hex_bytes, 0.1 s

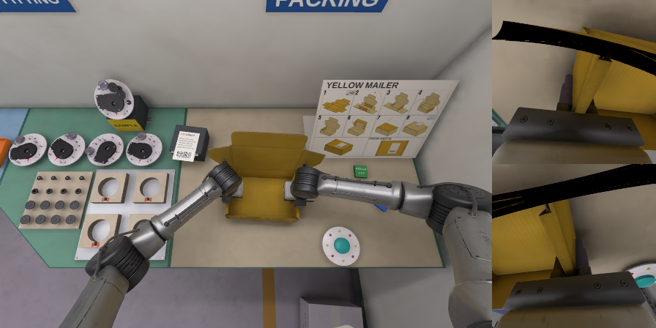R 172 796 186, 0 100 0, 100 0 -5, 9. L -58 804 201, 0 100 0, 100 0 -5, 9. Base. Head -11 69. Camera 834, 0 93 36, 100 0 0

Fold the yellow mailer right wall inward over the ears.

7FB80082780B8007FEEBA800800800800800800FFF800800800800800
